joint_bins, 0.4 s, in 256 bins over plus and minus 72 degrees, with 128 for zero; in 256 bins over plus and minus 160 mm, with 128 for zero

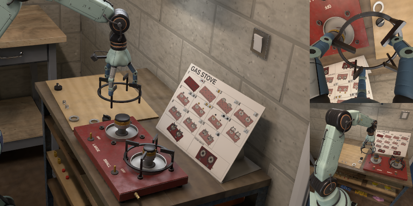R joints 18 20 88 3 63 -66, 488 -160 211, 1 0 -100, 69 72 1, 111, tips 0 -68 149, 53 32 150, -51 32 149. Torso joints 273. Base. Camera -149 -1677 988, 42 79 -46, 90 -44 7

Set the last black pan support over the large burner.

144 133 126 131 127 110 172 128 128 128 128 128 128 128 128 128 128 128 128 128
